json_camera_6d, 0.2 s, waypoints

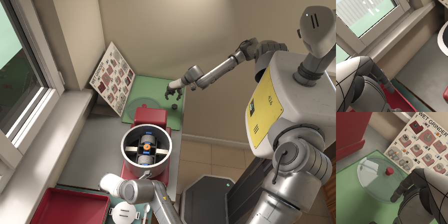R 30 -85 1392, -8 66 75, -100 -8 -4, 30, tips 13 19 134, 16 83 135, 7 47 80, -11 43 72. L -229 310 897, -23 57 79, 86 49 -10, 19, tips 15 -26 134, 16 -76 135, 7 -46 80, -11 -44 71. Base. Camera 1101, 8 -65 -76
{"right": {"position": [0.030, -0.085, 1.392], "rotation": [-0.033, 0.751, -0.659, -0.996, -0.079, -0.041], "gripper": 0.030, "thumb": [0.013, 0.019, 0.134], "index": [0.016, 0.083, 0.135], "middle": [0.007, 0.047, 0.080], "ring": [-0.011, 0.043, 0.072]}, "left": {"position": [-0.229, 0.310, 0.897], "rotation": [0.450, -0.656, 0.606, 0.863, 0.494, -0.105], "gripper": 0.019, "thumb": [0.015, -0.026, 0.134], "index": [0.016, -0.076, 0.135], "middle": [0.007, -0.046, 0.080], "ring": [-0.011, -0.044, 0.071]}, "base": [0.000, 0.000, 0.000]}

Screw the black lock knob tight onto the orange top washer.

{"right": {"position": [0.045, -0.063, 1.425], "rotation": [-0.035, 0.753, -0.657, -0.996, -0.081, -0.040], "gripper": 0.030, "thumb": [0.013, 0.019, 0.134], "index": [0.017, 0.082, 0.135], "middle": [0.007, 0.047, 0.080], "ring": [-0.011, 0.044, 0.071]}, "left": {"position": [-0.229, 0.310, 0.897], "rotation": [0.449, -0.656, 0.606, 0.863, 0.494, -0.105], "gripper": 0.020, "thumb": [0.015, -0.025, 0.135], "index": [0.016, -0.077, 0.135], "middle": [0.007, -0.046, 0.080], "ring": [-0.011, -0.044, 0.071]}, "base": [0.000, 0.000, 0.000]}
